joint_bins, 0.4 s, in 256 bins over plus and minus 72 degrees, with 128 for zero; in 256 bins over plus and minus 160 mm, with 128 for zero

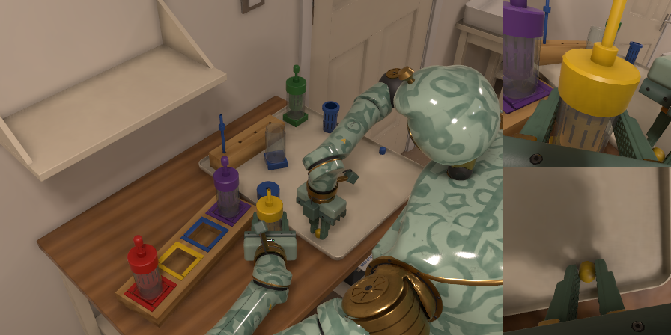R joints 93 29 -100 119 -133 98 159, 391 -83 21, 0 0 -100, -99 13 0, 19. L joints 66 44 -94 121 -31 -33 -74, 475 0 84, 60 -79 -14, -80 -60 0, 54. Torso joints 264. Base. Camera -66 707 1017, 48 -58 -66, -79 -61 -4

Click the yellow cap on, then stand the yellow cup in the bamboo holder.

130 128 129 129 129 129 128 1 128 128 128 128 128 128 128 102 128 128 128 128
